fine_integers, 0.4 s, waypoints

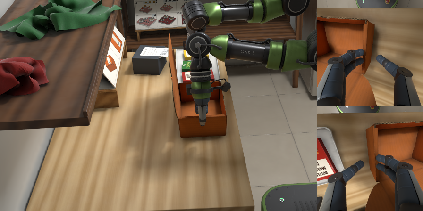R 480 -105 85, 0 28 -96, 0 96 28, 28, tips 0 -23 145, 12 22 146, -12 22 146. L 481 157 93, 0 -28 -96, 1 96 -28, 29, tips 0 23 146, 12 -22 146, -12 -23 147. Base. Camera 525 1422 912, 6 -85 -52, -100 -2 -8
47994,-10506,8496,-49,-31101,-4379,2767,0,-2294,14528,1152,2175,14593,-1151,2192,14596,48109,15711,9325,-185,-31089,4405,2855,0,2342,14568,1151,-2187,14633,-1151,-2259,14651,0,0,0

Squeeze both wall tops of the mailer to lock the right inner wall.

47931,-10512,8041,-71,-31109,-4320,2783,0,-2305,14523,1151,2179,14631,-1152,2200,14628,48090,15983,8145,-166,-31097,4327,2807,0,2357,14580,1151,-2150,14623,-1151,-2254,14703,-7,-12,0
